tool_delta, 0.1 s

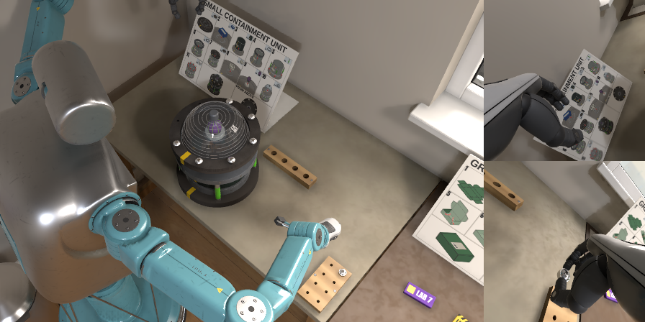R 222 1223 583, 0 100 0, 79 0 61, 7, tips 17 31 106, 18 62 108, 7 43 66. L -157 928 1186, 0 100 0, -94 0 -33, 49, tips 16 -15 124, 21 -79 125, 4 -79 125. Base. Camera 2050, 0 82 57, 100 0 0

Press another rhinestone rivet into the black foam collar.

R544497466500500498493t501503499i501496498m500501499 L500500500500500500501t500500500i500501500m500501500 B500500500
